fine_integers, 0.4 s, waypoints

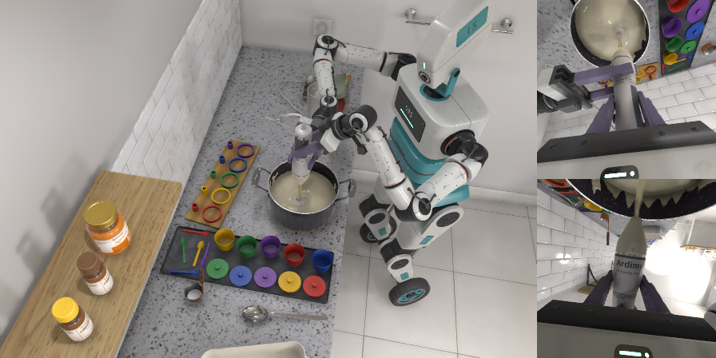R 575 107 1183, 63 77 -10, -77 64 0, 58. L 572 96 1236, 52 -42 -74, 64 77 1, 51. Base. Camera 924 1051 2320, -16 -61 -77, -97 26 -1
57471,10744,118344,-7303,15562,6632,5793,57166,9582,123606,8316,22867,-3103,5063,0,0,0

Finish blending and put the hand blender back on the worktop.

57923,8554,118344,-7246,15595,6567,4821,57617,7392,123606,8280,22890,-3107,4124,-13,-3,5
